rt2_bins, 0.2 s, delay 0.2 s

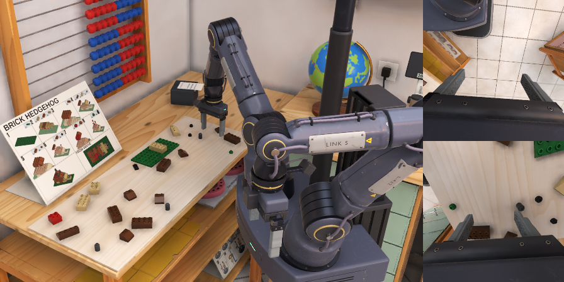R 97 -655 72, 0 0 -100, 59 -81 0, 79. L 241 270 338, 0 0 -100, 0 100 0, 110. Base. Camera 565 1016 1021, -23 -83 -50, -97 26 1

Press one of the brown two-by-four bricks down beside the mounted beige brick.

0 109 128 127 128 128 125 71 128 128 128 128 128 128 0 128 128 128
